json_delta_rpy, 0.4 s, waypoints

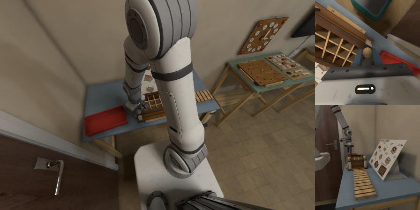R 388 151 116, 0 0 -100, -62 79 0, 29. Base. Camera -7 132 738, 54 -15 -83, -26 -97 0

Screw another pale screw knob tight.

{"arm": {"position": {"x": -0.2, "y": 0.2, "z": 1.1}, "rotation": {"roll": 0.0, "pitch": 0.0, "yaw": 30.4}, "grip": 0.40}}
